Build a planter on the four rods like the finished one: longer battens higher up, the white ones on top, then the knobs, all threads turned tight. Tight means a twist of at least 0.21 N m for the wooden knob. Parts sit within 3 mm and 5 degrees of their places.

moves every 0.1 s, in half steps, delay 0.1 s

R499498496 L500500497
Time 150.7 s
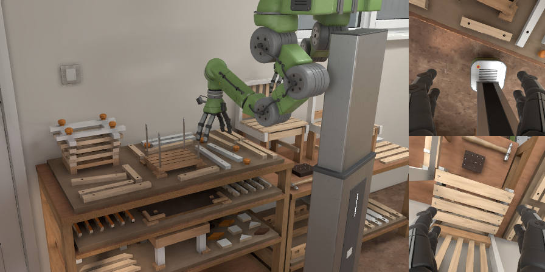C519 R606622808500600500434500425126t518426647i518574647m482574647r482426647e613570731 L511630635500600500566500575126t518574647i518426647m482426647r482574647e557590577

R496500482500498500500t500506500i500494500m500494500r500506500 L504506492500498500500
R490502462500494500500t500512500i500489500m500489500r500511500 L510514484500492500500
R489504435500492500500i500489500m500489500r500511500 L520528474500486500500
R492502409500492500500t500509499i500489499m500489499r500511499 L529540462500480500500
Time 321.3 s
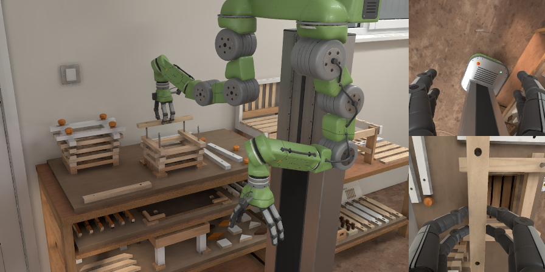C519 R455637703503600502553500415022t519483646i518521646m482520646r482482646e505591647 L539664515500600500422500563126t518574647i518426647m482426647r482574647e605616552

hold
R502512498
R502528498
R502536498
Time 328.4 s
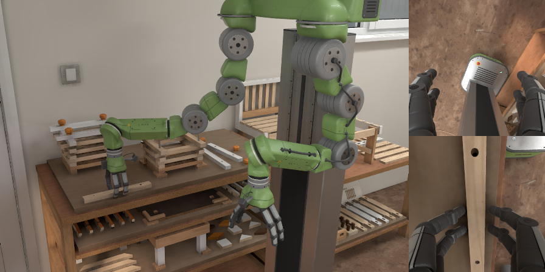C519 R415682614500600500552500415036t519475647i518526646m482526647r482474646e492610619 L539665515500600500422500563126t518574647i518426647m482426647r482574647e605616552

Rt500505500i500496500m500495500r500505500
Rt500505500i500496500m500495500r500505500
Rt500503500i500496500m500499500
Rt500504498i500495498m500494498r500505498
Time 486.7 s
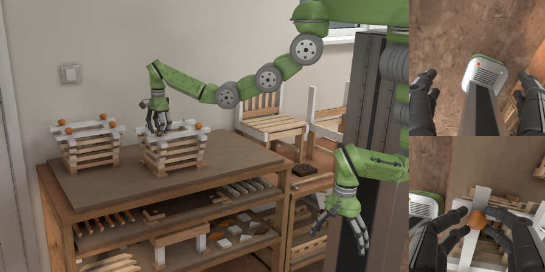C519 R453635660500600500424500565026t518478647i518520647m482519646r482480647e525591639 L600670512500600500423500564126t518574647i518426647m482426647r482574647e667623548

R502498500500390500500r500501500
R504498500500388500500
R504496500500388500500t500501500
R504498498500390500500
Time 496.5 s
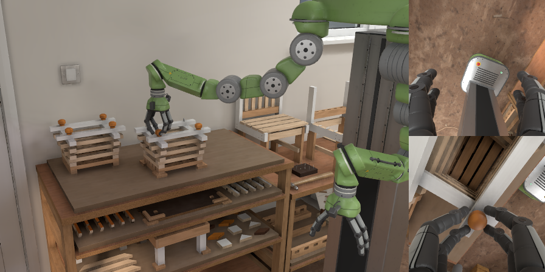C519 R453635661500600500594500467023t518481646i518519647m482519646r482481647e526585638 L600670512500600500423500564126t518574647i518426647m482426647r482574647e667623548

R504498498500388500500
R504498498500390500500
R502496498500390500500
R502496500500390500500
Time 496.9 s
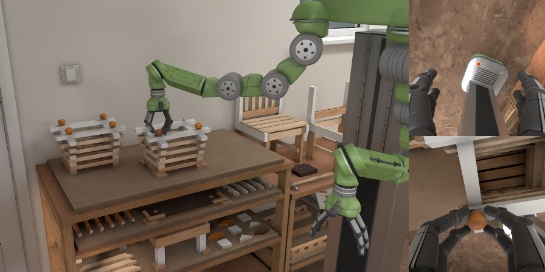C519 R453636660500600500588500547023t518481646i518519647m482519646r482481647e526583638 L600670512500600500423500564126t518574647i518426647m482426647r482574647e667623548

R502498500500388500500
R504498500500388500500
R504498500500392500500
R504498500498402500500
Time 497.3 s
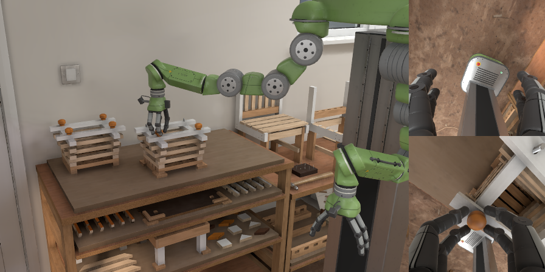C519 R453635661500600500534499594023t518481646i518519647m482519646r482481647e526579638 L600670512500600500423500564126t518574647i518426647m482426647r482574647e667623547

R502496500498416500500
R502496500500450502500
hold
R504498498500498500500
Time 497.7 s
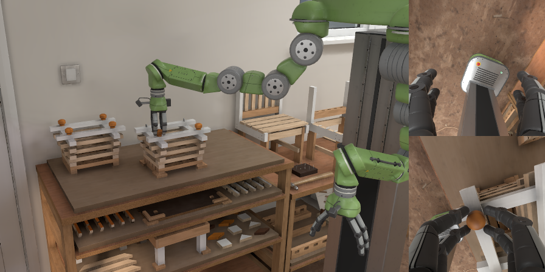C519 R453635661500600500475500597023t518481646i518519647m482519646r482481647e527576638 L600670512500600500423500564126t518574647i518426647m482426647r482574647e667623547

hold
Rt500502500i500497500m500498500r500503500
Rt500505500i500495500m500496500r500505500
Rm500496500r500505500
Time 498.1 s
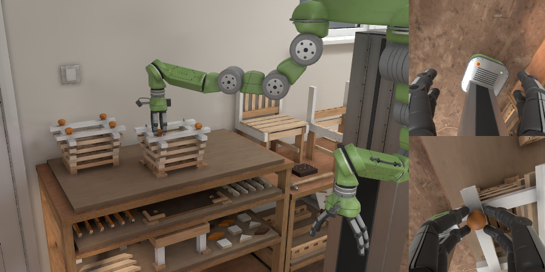C519 R453635661500600500475500597021t518482646i518518647m482518646r482482647e527577638 L600670512500600500423500564126t518574647i518426647m482426647r482574647e667623548

R504498500500502500500t500505500i500495500m500495500r500505500
Rt500505500i500495500m500495500r500505500
R502498500500502500500t500505500i500495500r500506500
Rt500505500i500499500m500495500r500501500
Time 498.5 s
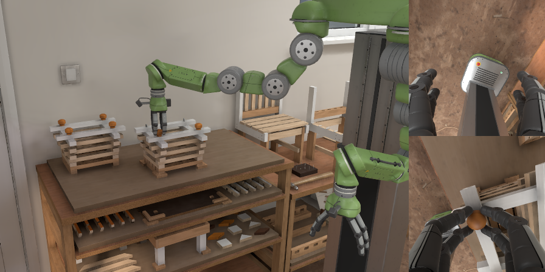C519 R453635660500600500476500597010t518487647i518513647m482513647r482486647e527577638 L600670512500600500423500564126t518574647i518426647m482426647r482574647e667623548

Rt500506500m500495500r500500499
R502498500500506502500t500507500m500494500
R502498500500530500500t500507499m500493499
R504498500500558500500t500504498i500497499m500496498r500503499
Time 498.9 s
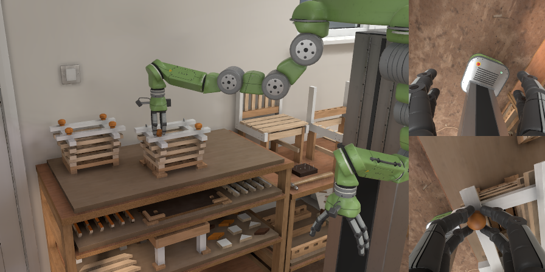C519 R453635660500600500481500598007t519490648i518513647m482512648r482486647e527577638 L600670512500600500423500564126t518574647i518426647m482426647r482574647e667623547

R504500500500582500500t499509495i500489496m500488494r500511496
R502500500500596500500t499514492i500482492m500480490r500519492
R502498500500602500500t499518491i500478490m500476488r500522490
R502496500502602500500t499516492i500480490
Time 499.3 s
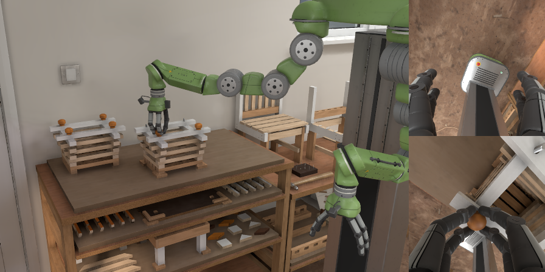C519 R453636661500600500533500594003t519492647i518510646m482511647r482488646e526579638 L600670512500600500423500564126t518574647i518426647m482426647r482574647e667623547

R502496500502602500500
R502496500500602502500m500478489
R502496500500602502500
R502496500500602500500
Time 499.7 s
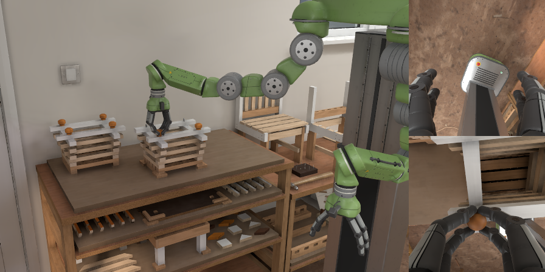C519 R453636661500600500589500545001t520493646i518510646m482510647r482489646e526583639 L600670512500600500423500564126t518574647i518426647m482426647r482574647e667623547

R502496500500602500500
R502496500502596500500
R502496500502574500500
R502496500500550500500
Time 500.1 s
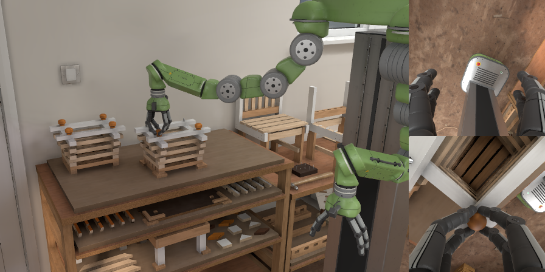C519 R453636660500600500596500473001t520493646i518510646m482510647r482489646e526585639 L600670512500600500423500564126t518574647i518426647m482426647r482574647e667623547

R502496500500536500500
R502496500500532500500
R502496500500532500500
R502496500500538500500
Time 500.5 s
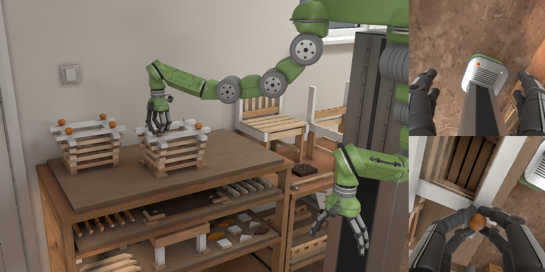C519 R453636660500600500581499441001t520493646i518510646m482510647r482489646e526586639 L600670512500600500423500564126t518574647i518426647m482426647r482574647e667623547

R502496500502562500500
R502496500502588500500
R502496500500600500500
R502496500500600502500
